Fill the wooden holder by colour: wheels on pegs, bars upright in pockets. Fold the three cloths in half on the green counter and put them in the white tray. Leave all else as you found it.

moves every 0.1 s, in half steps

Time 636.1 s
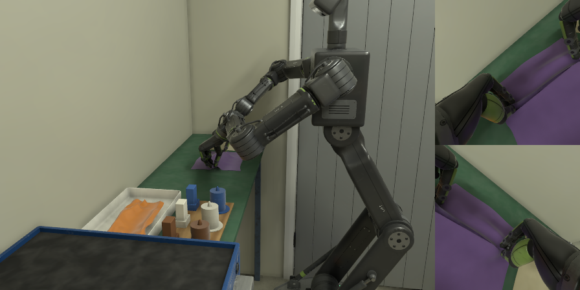C516 R498631674499600494401500516000t513531623i524546624m506546624r490541557l479541552e571549721 L487633627502600505595500470000t516471623i523457623m506459622r490459557l478459552e519585540

Rt507539482i493484491m497483490r500501499
Rl500501499
Rt505530488i496492496m498492494r500501500l500500501 Lt502472489i497506497m499503496r500500501l500500501
Rt503503499i501516503m500518502r500499502l501499504 Lt500497500i502481504m501477504r500501504l501501504
Rt502475501i503542503m500541502r500499506l501498507 Lt499523502i503457504m501455504r500502508l501502506
Rt502467501i502542502m501543502l500499504 Lt499532501i502455502m502454503l501502506
Rt501462499i500540499m498538500 Lt499537499i500459499m498461500
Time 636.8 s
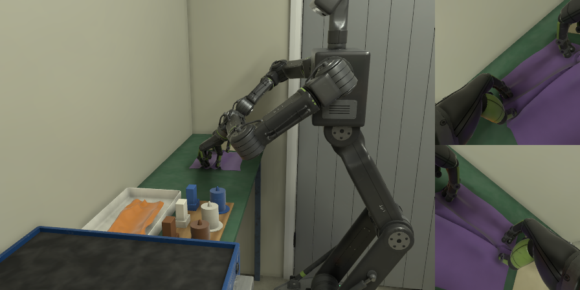C516 R498631674499600494401500516042t515515625i524570627m507574626r490541562l479540557e572549721 L488632627501600505595500470042t516485626i524429627m507426626r490460563l479460557e518584540

Rt500482498i498536494m497532496r500500502l500500502 Lt499524497i498465494m496467496r500500502l500501502
Rt499495499i497526493m496527496r500500502 Lt499521497i499482496m495474496r500500502
Rt500502501i499507499m497523497 Lt499518496i500497500m497482496l500500501
Rt500502501i501496502m498516499r500500502 Li501507502m500499500
Rt499503501i501493503m499507500l500499501 Lt499500500i501510502m503507503
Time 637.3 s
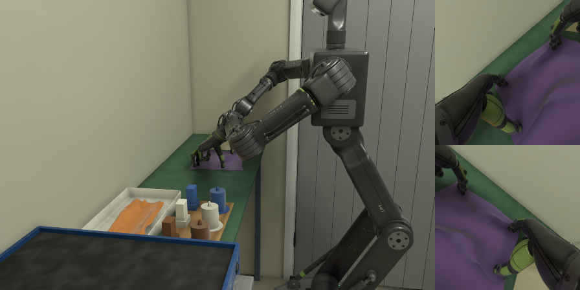C516 R498631674499600494401500516090t516498624i523602623m504605622r490541564l479540559e571549721 L487633627502600505596500470096t516508623i523401624m503391621r490460566l478461559e518585540

Ri501493502m500505501 Lt499484503i500511502m503513504r500499498l500500499
R502502502t499505501i500493502m502494503 Lt500473503i500512502m502516503r500500497l501500497
Rt500511501i500492501m502488503r500500498l501500498 Lt501473501i500510501m501516502
Rt500517500i500490501m501484502r500500497 Lt501479500i500507500m500513501r500500497l501499497
Rt500522499i500490500m501484501l501501497 Lt501487500r500500497l501499498
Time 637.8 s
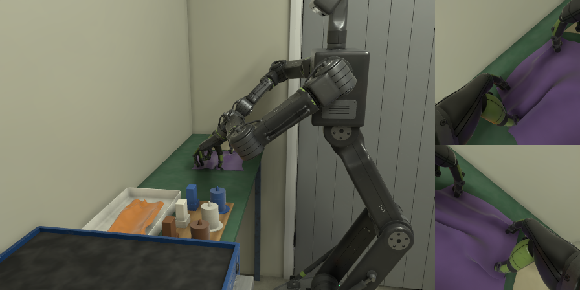C516 R498631674498600494401499516079t516502625i523591626m506602624r490541564l479539559e572549721 L487632627501600505595500470067t515491625i523415626m506404625r490460563l479461557e518584540

R502506498t500518499r500500497l501500497 Lt500494499m500507500l500500498
Rt500511499i500496499m500490500r499500497 Lt500497499i500501499m500507500r500500497l500500498
Ri500496499m500490500l500500498 Lt500499499l500500498
R504504498t500503499r500500497l500500498 L502504496i500502500r500499498l500499498
Rt500502499l500500498 Lm500506500r500498499l500499500
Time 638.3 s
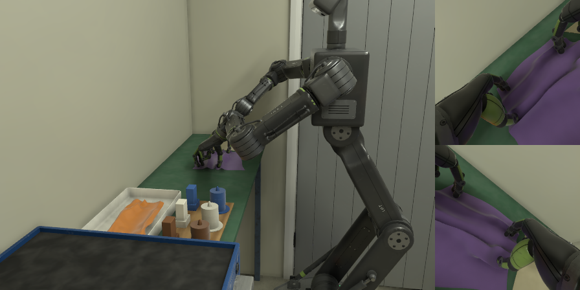C516 R497631674498600495401499516053t516516624i523580625m506590625r490540560l479540554e572549721 L487633627501600505595501470060t515488624i523418625m506407625r490460559l479460553e518584540

Ri500499500m500493500r500501499l500501499 Lt500499500i500501500r500499501l500500501
R506504498 Lr500500502l500501502
Rt499499500r499501502l500501501 Lt500499500r500500503l501501503
R506506498t499498500r500500503l500500502 Lr500500503
Rr500500503l501499503 Ll501500502
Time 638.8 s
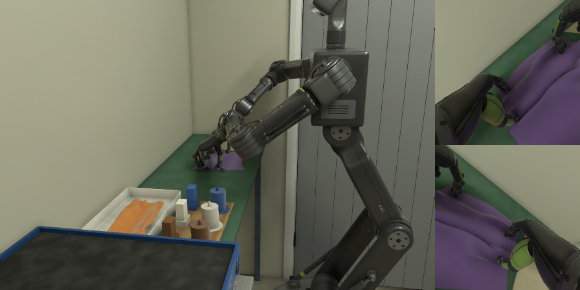C516 R497631674498600495401499516052t515517624i523579625m507588625r490541560l478541554e572549721 L487633627501600505595501470059t515488624i523419625m506409625r490459562l479460556e518584540

Rr500500503 Lt500501500r500501502
Rl501499502 Ll500500501
Rr500500502 Ll500500501
Rt500498500l500500501 Lr500500501
Rl500500501 Ll500500501
hold
Li500499500
Rr500500501
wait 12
R508496497502498496500 L504492496498502500500
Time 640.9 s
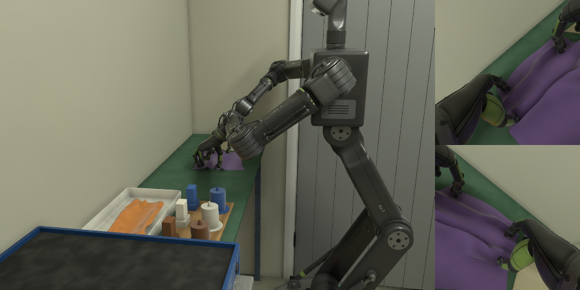C516 R497631674498600495401498516053t515515624i523579625m507588625r490541565l479539558e572549721 L487633627501600505595501470059t515488624i523419625m506409625r490460565l479460558e518584540

R508486497504494494500 L504482496496504500500
R504478498504494496500m500497500 L502474498496506500500
R500474498504494496500 L502472500496506500500t500512500i500487500m500493500r500500502l500500501
R500472496504492496500t500488500i501513500m500508500r500499501l500500501 L502472500496506502500
R500474496504492498500t500485500i501515500m500511500 L502474498r500500501
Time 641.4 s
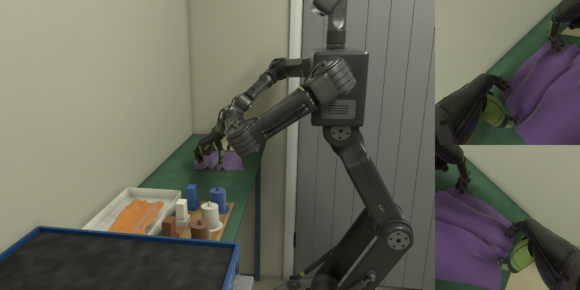C516 R498626674501600498401501510055t515512624i523581625m507585625r490541565l479539558e572546721 L487627627501600501594500466074t515497624i523409625m506408625r490460566l478461559e517582540

R500482498l500500501 L502482498498502500500
Rt500494500i500505500
hold
R502498498
Rt500509500i500493500m500494500 Lt500493500i500507500m500507500
Rt500514500i500488500m500488500 Lt500487500i500513500m500513500
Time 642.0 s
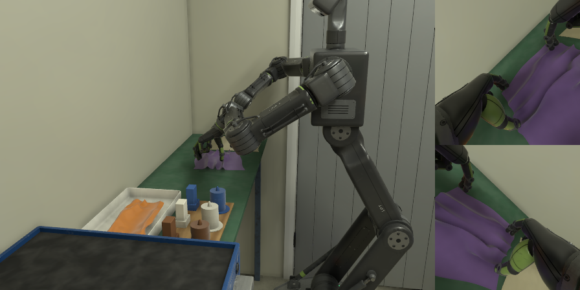C516 R498624674501600499400501508077t515501624i524593625m507593625r490540566l478539559e572545722 L487625627501600500594499465078t515499624i523407625m506407625r490460566l478460559e516581541

Rt500514500i500488500m500488500 L506498496t500487500i500513500m500513500
R502498498t500513500i500488500m500488500 L510498497t500488500i500513500m500512500
R504498500t500511500i500488500m500488500 L512498495t500489500i500512500m500512500
R506498500t500509500i500488500m500488500 L514498495t500490500i500512500m500511500
R506498498t500509500i500489500m500489500 L516500495t500491500i500510500m500511500
